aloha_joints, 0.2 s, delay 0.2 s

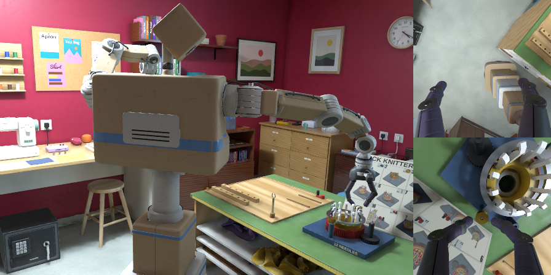R joints 85 62 -127 35 -60 32 -24, 312 -689 894, 0 0 -100, -11 99 0, 32, tips 0 -25 146, 0 24 146. L joints 129 20 -125 73 -84 39 -136, 454 279 1164, 0 0 -100, 0 -100 0, 126, tips 0 75 146, 0 -74 147. Torso joints 578. Base. Camera -1069 -448 1380, 95 26 -19, 27 -96 2
[2.250, 0.355, -2.175, 1.278, -1.458, 0.688, -2.373, 1.00, 0.000, 0.075, 0.146, 0.000, -0.074, 0.147, 1.484, 1.082, -2.221, 0.607, -1.047, 0.552, -0.414, 0.25, 0.000, -0.025, 0.146, 0.000, 0.024, 0.146, 0.578, 0.000, 0.000, 0.000]

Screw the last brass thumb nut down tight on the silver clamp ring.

[2.250, 0.356, -2.175, 1.279, -1.457, 0.687, -2.373, 1.00, 0.000, 0.075, 0.146, 0.000, -0.074, 0.147, 1.422, 1.054, -2.235, 0.568, -0.988, 0.598, -0.425, 0.25, 0.000, -0.025, 0.146, 0.000, 0.024, 0.147, 0.578, 0.000, 0.000, 0.000]
